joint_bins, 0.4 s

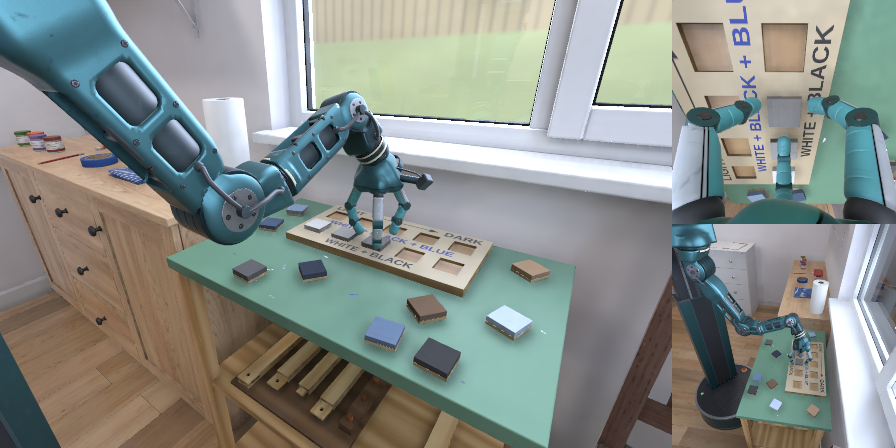R joints -39 25 90 -17 -78 -156, 486 283 804, 0 0 -100, -98 -21 0, 61, tips 0 -39 152, 34 20 152, -32 19 152. Torso joints 615. Base. Camera 275 -314 1107, 19 89 -41, 98 -22 -1

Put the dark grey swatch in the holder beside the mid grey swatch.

119 115 162 122 106 131 110 128 128 128 129 128 128 127 128 128 128 128 128 128
